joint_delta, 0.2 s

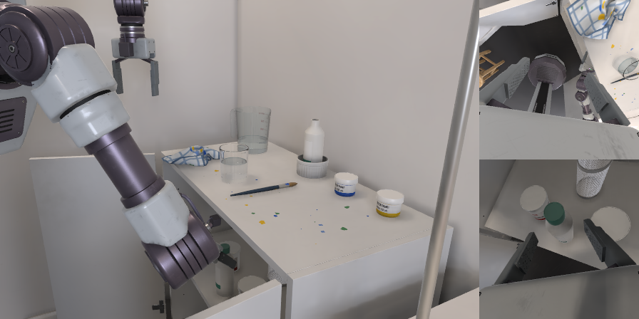R joints 3 33 -46 88 25 -44 48, 503 -291 576, 70 -18 -69, -26 -97 0, 86. L joints 119 -8 -111 60 -84 37 155, 556 -32 1032, 0 0 -100, 0 -100 0, 104. Torso joints 664. Camera -360 -640 1176, 90 30 -31, 32 -95 0

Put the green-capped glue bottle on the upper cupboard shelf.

R496483442612745372358500 L499500499500501499500500
